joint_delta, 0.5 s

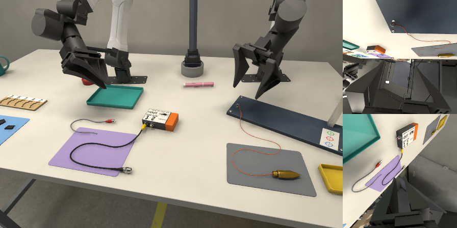R joints -25 -27 138 37 46 9, 309 -279 924, 64 47 -61, 9 74 67, 21. L joints 21 -22 136 22 66 -21, 326 140 908, 45 -61 -65, 79 61 -2, 75. Camera 832 -48 1219, -78 -5 -62, -4 100 -4

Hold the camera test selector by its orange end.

R609589441519565574500 L592704335536450399500
